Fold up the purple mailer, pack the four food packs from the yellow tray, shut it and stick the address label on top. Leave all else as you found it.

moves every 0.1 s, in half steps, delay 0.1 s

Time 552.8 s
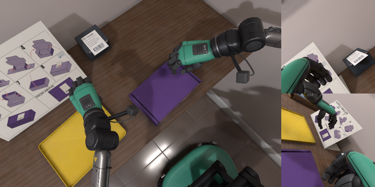C572 R532624315482598500402482493012t515533624i521559625m504561625r487561622l472563610e643588296 L451627301471581551546559434037t515479624i521428625m504426625r488426622l472424609e484602176

R517468558499456498500t500506498i500497499m500497499 L443494542543478519500e560570555
R513478536500470500500t499493502i501505501m500501500 L466500527529486512500
Rm500501501 L486506510
hold
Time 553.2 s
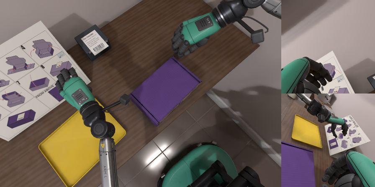C572 R534619325483598495407482469008t515536623i521558624m504560625r487561622l472563610e636586296 L441625308456562565545577456037t515480624i521427626m504427625r488427622l472424609e492611183

Rt500498501
L499500498500498500500
hold
hold
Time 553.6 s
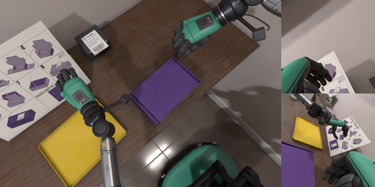C572 R534618324483598495407482469013t515533624i521561625m504561626r487561622l472563610e636586296 L441625308456562565545578457037t515480624i521427626m504427625r488427622l472424609e493611184

hold
hold
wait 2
B500503497
B501513485
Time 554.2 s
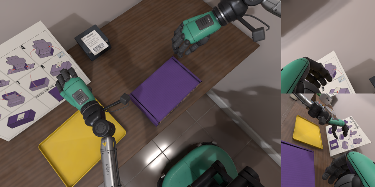C572 R534619325483598495406482469013t515533624i521561625m504561626r487561622l472563610e636586296 L441625308455562565546578457037t515480624i521427626m504427625r488427622l472424609e493611184

B504527467
L496500495 B506541450
B508551438
R493500498 B509557431
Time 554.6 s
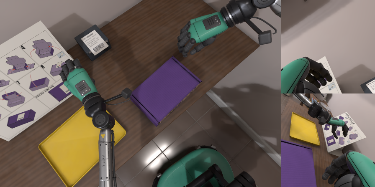C572 R539619325482598497404482479013t515533624i521561625m504561626r487561622l472563610e637586288 L444625318462562569541578452037t515480624i521427626m504427625r488427622l472424609e485611188

B510558430
B509552436
B507542448
B504529465
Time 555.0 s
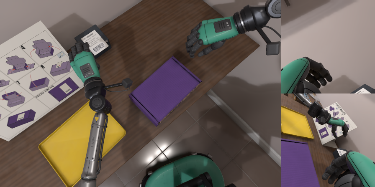C572 R546618324483598500402483499013t515533624i521561625m504561626r487561622l472563610e635586267 L451625336477562575531578445037t515480624i521427626m504427625r488427622l472424609e464611202

B501515483
hold
hold
hold
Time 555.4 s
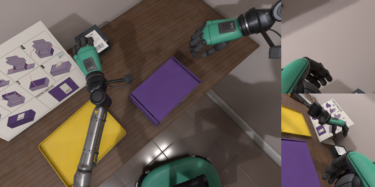C572 R547618323482598501402482502013t515533624i521561625m504561626r487561622l472563610e634586263 L453625338479562576529578444037t515480624i521427626m504427625r488427622l472424609e462611204

hold
hold
hold
hold
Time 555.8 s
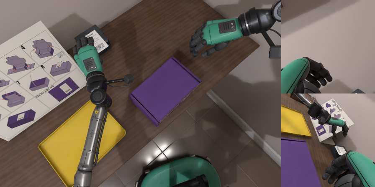C572 R547619323482598501402482502013t515533624i521561625m504561626r487561622l472563610e634586263 L453625338479562575529578444037t515480624i521427626m504427625r488427622l472424609e462611204

hold
hold
hold
R500506500e496516499 L500506500e508516500
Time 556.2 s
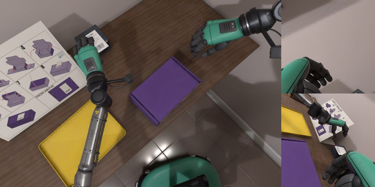C572 R547619323482598501402482502013t515533624i521561625m504561626r487561622l472563610e634586263 L454625338479562575529578444037t515480624i521427626m504427625r488427622l472424609e462611204

R500522500e489548499 L502522499e527552498
R500542500e484582501 L502544501e539586499
R500556500498500499500e482598501 L501558502e546602499
R501560502e484596503 L499560502500500500500e544600502
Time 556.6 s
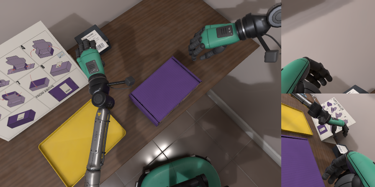C572 R547626323483598500402483502013t515533624i521561625m504561626r487561622l472563610e632600263 L454633338479563575529577444037t515480624i521427626m504427625r488427622l472424609e468625203

R498554501e488586503 L498552501e538590503
R500544500e491578505 L499542498e530580504
R499534498e492574507 L501534498e526576505
R501526498e490570509 L500524500e523572506
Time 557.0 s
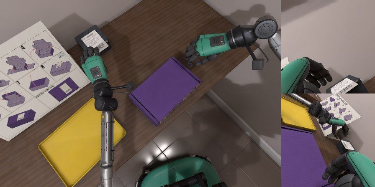C572 R547636324483598500402483502013t515533624i521561625m504561626r487561622l472563610e630617264 L453643338479563575529577443037t515480624i521427626m504427625r488427622l472424609e475642204

R499512498502500499500e490556507 L500506500e523556508
R500498500e490528503 L500494500502500501500
hold
R501496496
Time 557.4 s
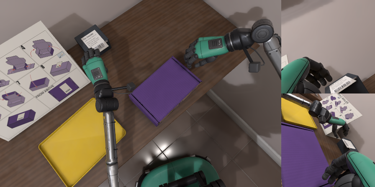C572 R547637324483598501402483502013t515533624i521561625m504561626r487561622l472563610e628624265 L453644339479562575528578444037t515480624i521427626m504427625r488427622l472424609e478649205

hold
hold
hold
Le476492497
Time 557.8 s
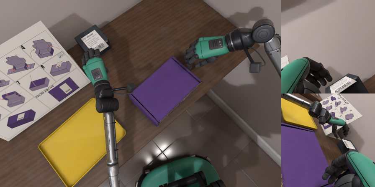C572 R547637323483598501402483502013t515533624i521561625m504561626r487561622l472563610e628624265 L453644338479562576528578444037t515480624i521427626m504427625r488427622l472424609e478649205

Le455482495
Le444474494
L500500500499500498500e444468496
Le443464496
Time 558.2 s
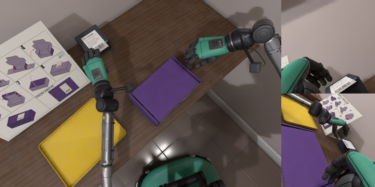C572 R547637323483599501402483502013t515533624i521561625m504561626r487561622l472563610e628624265 L454644338479562576529578444037t515480624i521427626m504427625r488427622l472424609e469645204

L499500498e445460497
L499502498e448456501
Le453452503
Le466462504
